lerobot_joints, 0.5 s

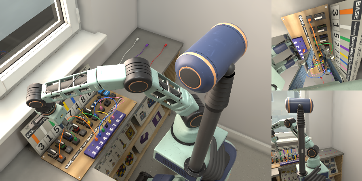R joints -56 36 -18 75 -2 79 123, 444 329 170, 2 -26 -96, 99 14 -2, 29. Torso joints 217. Base. Camera -216 727 1187, 40 -54 -74, -81 -59 0
{"j1.pos": -55.9, "j2.pos": 35.7, "j3.pos": -17.9, "j4.pos": 75.4, "j5.pos": -2.1, "j6.pos": 79.4, "j7.pos": 122.8, "grip.pos": 21, "t1.pos": 216.8, "forward.pos": 0.0, "left.pos": 0.0, "turn_left.pos": 0.0}

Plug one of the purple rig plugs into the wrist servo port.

{"j1.pos": -32.5, "j2.pos": 21.7, "j3.pos": -16.4, "j4.pos": 95.1, "j5.pos": 13.1, "j6.pos": 66.2, "j7.pos": 91.8, "grip.pos": 21, "t1.pos": 216.8, "forward.pos": -0.1, "left.pos": -0.1, "turn_left.pos": 0.0}
